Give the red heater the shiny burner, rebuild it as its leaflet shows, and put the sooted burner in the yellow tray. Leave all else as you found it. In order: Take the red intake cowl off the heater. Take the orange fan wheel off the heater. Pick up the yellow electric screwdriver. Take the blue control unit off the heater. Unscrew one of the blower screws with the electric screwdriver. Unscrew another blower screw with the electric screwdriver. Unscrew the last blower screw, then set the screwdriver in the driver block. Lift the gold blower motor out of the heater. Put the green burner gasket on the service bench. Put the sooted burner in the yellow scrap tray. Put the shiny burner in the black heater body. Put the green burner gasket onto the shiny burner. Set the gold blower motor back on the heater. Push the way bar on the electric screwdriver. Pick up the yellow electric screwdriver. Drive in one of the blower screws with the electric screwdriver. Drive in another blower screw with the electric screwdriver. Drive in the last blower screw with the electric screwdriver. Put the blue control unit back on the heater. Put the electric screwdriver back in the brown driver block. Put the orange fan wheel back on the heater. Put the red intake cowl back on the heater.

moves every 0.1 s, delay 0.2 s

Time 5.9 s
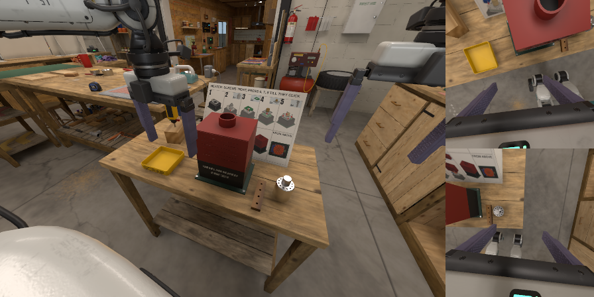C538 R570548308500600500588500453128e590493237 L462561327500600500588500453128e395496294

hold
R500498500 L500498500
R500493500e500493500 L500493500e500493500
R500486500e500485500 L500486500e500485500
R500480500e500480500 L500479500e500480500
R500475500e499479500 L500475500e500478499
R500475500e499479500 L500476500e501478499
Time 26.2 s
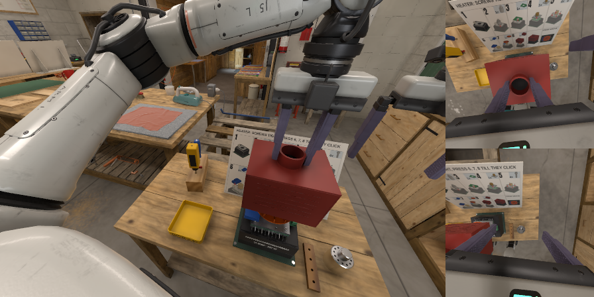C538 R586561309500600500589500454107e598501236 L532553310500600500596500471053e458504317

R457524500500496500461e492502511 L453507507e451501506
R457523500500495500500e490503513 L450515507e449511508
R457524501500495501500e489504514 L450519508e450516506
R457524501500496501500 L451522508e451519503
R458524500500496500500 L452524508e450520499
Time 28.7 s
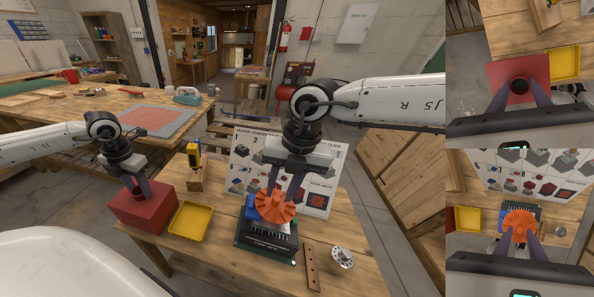C538 R534591310500600500596500471039e582507254 L424613327500600500596500471053e368544278

R500508500 L500501500500500500526
R500515500
R500515500
R500511501e498501502
R500506500
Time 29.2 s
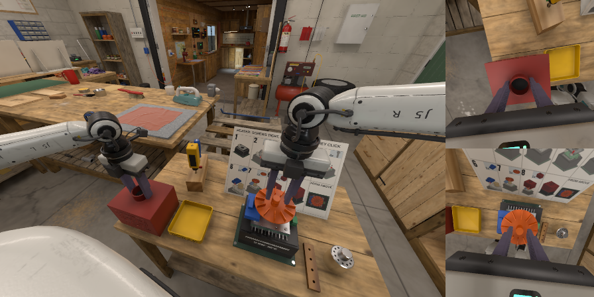C538 R534595310500600500596500471039e582509255 L424613327500600500596500470053e368544278

hold
hold
R500500500499500500461 L500501500
hold
R500500500
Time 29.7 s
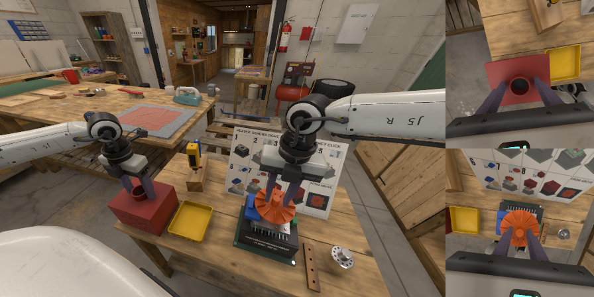C538 R534597310500600500596500471039e581509255 L424614327500600500596500470079e368544278

hold
hold
hold
L500498500
L500488500
L501476500
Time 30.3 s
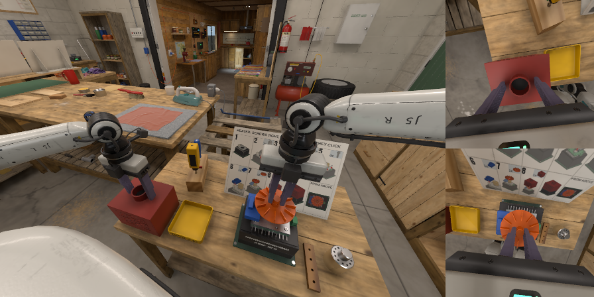C538 R534597310500600499596500471021e581509255 L424613327500600500596500471079e368544278

L503466502500498500500
L507460506499496500497
L514462513499496500500
R500497500 L520468519500496500500
R501487500 L527474525500495500500
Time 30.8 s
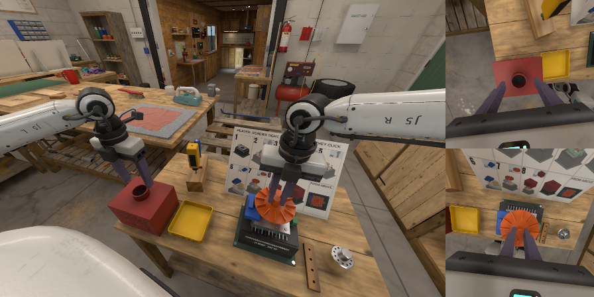C538 R534597310500600499596500471021e581509255 L427597329500600500597500474079e369543281

R502474500500501500500 L532480529500495500500
R507473500500502500500 L535487531500495500500
R515479499500504500500 L536493533501495500500e531483534
R528489497500506500500 L536495534501495500500
R540499496500506500500 L536495534501495500500
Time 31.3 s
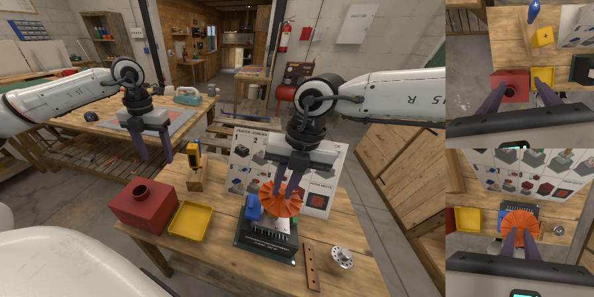C538 R538587310500600500595500468021e583505252 L445586346500600499599500484076e385534304

R548509495500507500500e527504482 L537497533501496499500
R551516495499508500500e526507482 L535497532501496499500
R551519495500508500500e525510483 L527498526501496500500
R550521496500508500500e523512484 L519499519502497500500
R549522495500508499500e520513486 L510499510
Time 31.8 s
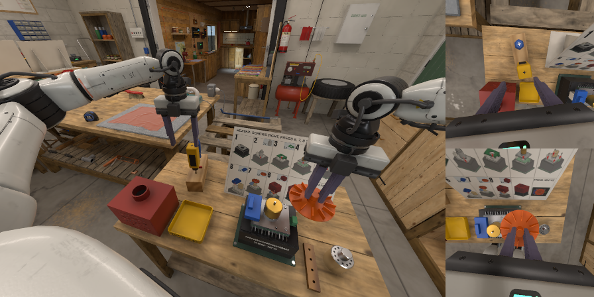C538 R563592307499600500589500455021e597508242 L463583363500600498600500493076e405528318

R548524495500508499500e518514487 L502500503
R547527496500508499500e517515488
R544531496500509500500e514516491
R541536497500508500500e511519495
R537539496500508499500
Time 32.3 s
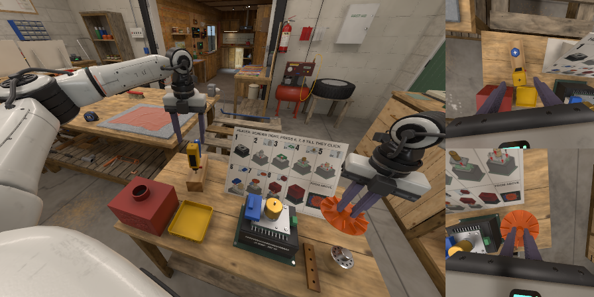C538 R589606305499600500581500441021e607516236 L466584365500600500600500494076e407528320

R530543497500508499500e510529497
R523547498501508499500e508533500
R515548499501508499500
R509544499501507500500
R504532500500504500500
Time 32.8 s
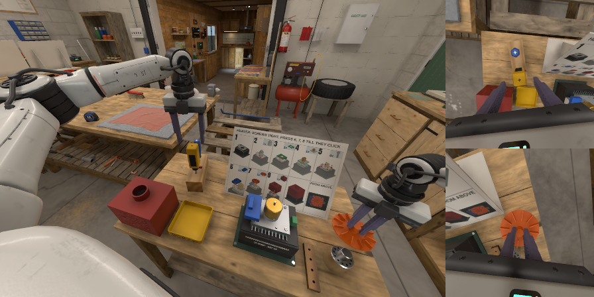C538 R604631303500600499571500429021e611532236 L466583365500600500600500494076e407528320

R501519500
R499508501
hold
hold
hold
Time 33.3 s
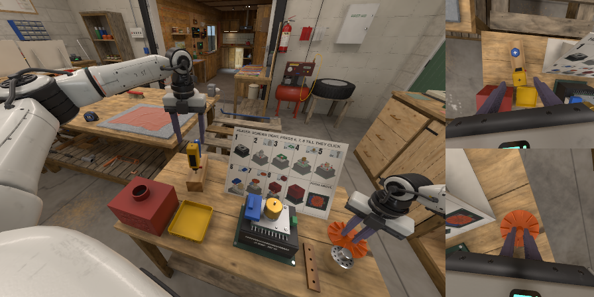C538 R605641303500600499568500427021e610538238 L466583365500600500600500494076e407528320

R500501500501500500517 L500512500
L500526501
L500536501
L500541500
L500544500
L500544500
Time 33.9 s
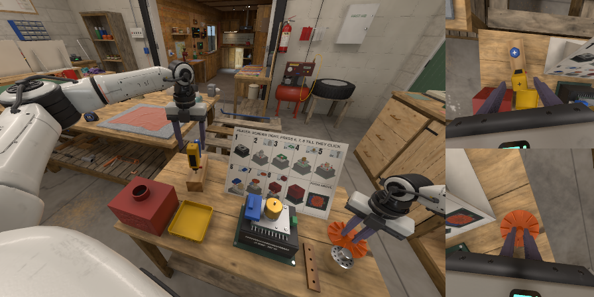C538 R605640303500600500568500427026e611538237 L466595366500600500600500494076e406533320

L500540501
R500497500 L499535501e503508502
R500486500 L497523501
R499473500500499500497 L494511500
R492463501500496500500 L490504500
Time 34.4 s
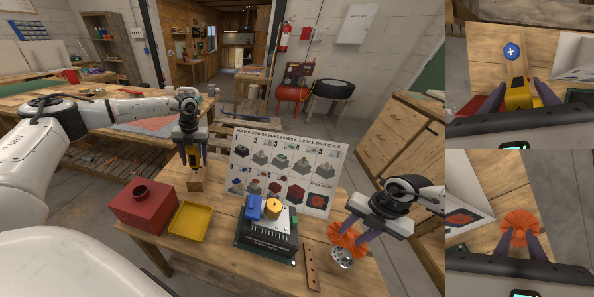C538 R605640303500600500568500427038e611537237 L466616366500600500600500494076e407538320

R483458502499494500500 L489501500
R472459504499493500500 L492500500
R463462505499493500500e490476507 L497500500
R458466505499493500500 L504496500
R456470506500493500500 L509492500
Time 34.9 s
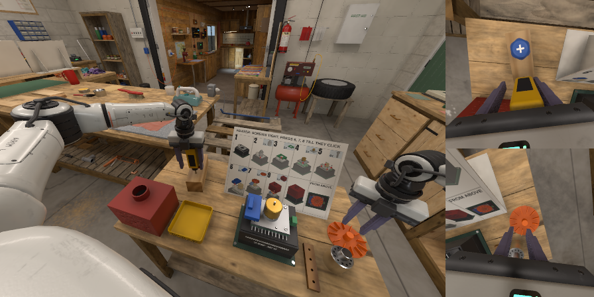C538 R598621304500600500574500433035e611527235 L461619366500600500600500494076e404539319

R453475506500493501500 L511491500
R452477507500492501500 L510492500500500500460
R451478507499492500500e478486518 L505496500500500500460
R449480507499493500500e476486518 L501499500500500500460
R449481507500493501500e475488518 L500500500500500500460
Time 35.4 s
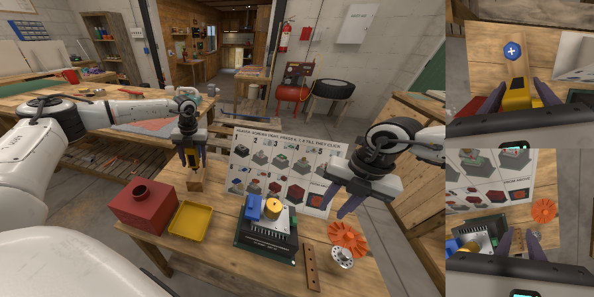C538 R573605308500600500583500444035e603517241 L465615366500600500600500494076e406538320

R450482507500492501500 L500500500500500500460
R449484507500492500500 L501500500500500500490
R448487507500493500500 L501500500500500500490
R448492507500493501500 L501500500500500499490
R451498506500493501500
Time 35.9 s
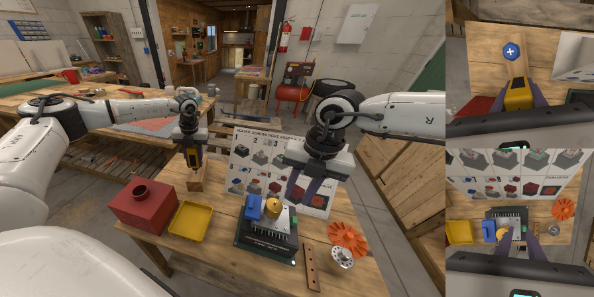C538 R545595311501600500590499456035e588511252 L466615366499600500600501494042e407538320

R459508505500494501500
R468516505501495500500
R480522503501496500500e485509509
R491523501500496501500e493509506
R497514501
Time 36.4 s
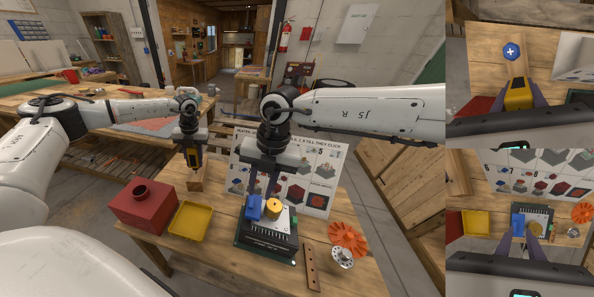C538 R520597315500600500595499468035e570515263 L466615366500600500600500494042e407538320

hold
R500501500
hold
R501501500
R501506500
R501512499
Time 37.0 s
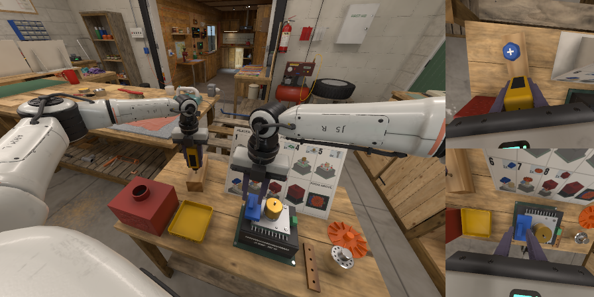C538 R518602315500600500596500471035e570516263 L466615366500600500600500494042e407538320

R500513499
R500509500501500499500
R500505501
R500501500500500500500
hold
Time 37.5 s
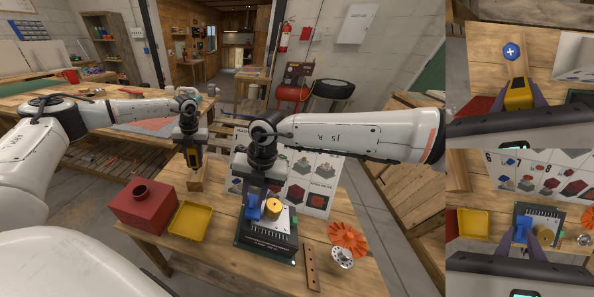C538 R519607315500600500596500471035e570519264 L466615366500600500600500494042e407538320

R500500500500500500465
hold
hold
hold
hold
hold
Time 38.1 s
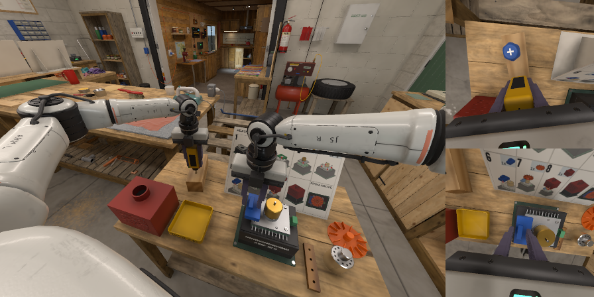C538 R519608315500600500596500471031e570519264 L466615366500600500600500494042e407538320

L501498500
L501487500
L501473500
L501460500
R501497500 L501453499
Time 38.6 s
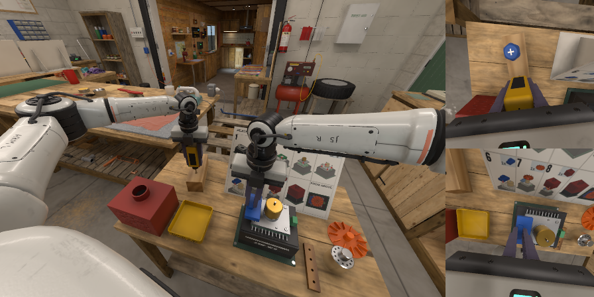C538 R518608315500600500596500471013e570519264 L466610366500600500600500494042e406537320

R501486500 L502454497499501500500
R501470500500500501500 L505460494
R505454500501500502500 L513468485500502501500e505485500
R510452499501500503500 L522474475500504501500
R518458498501500504500 L529481468500504500500
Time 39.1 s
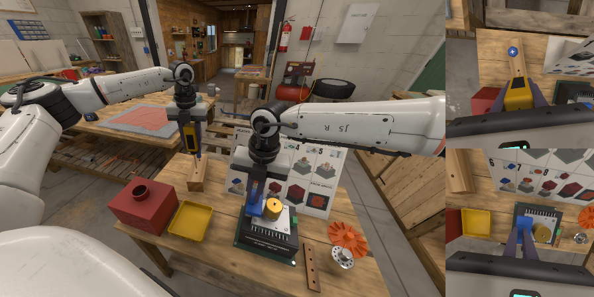C538 R519596315499600501596502471013e572514262 L469588363500600500600500492042e408529320

R526468498501500504500 L533486465500504500500
R535482497501500504500 L534491463500504500500
R543493496500500503500e532499480 L534493462499504500500
R548505496500500503500e534505479 L535494462499504499500
R549513496501500504500e535511478 L535495462499504499500
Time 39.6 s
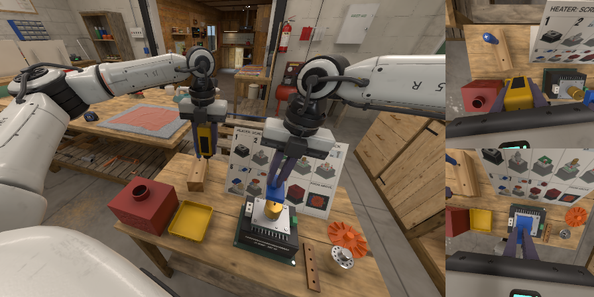C538 R533582314492600503595509471013e583509254 L484581345499600501599501485042e413526321

R548522496501500504500 L534496462499504500500
R545527497501500504500 L534495462500504500500e529490504
R540534497501500503500 L534495462500504500500e531487502
R534540497502500503500 L534495462500503499500
R527545498502500504500 L534495463499504499500
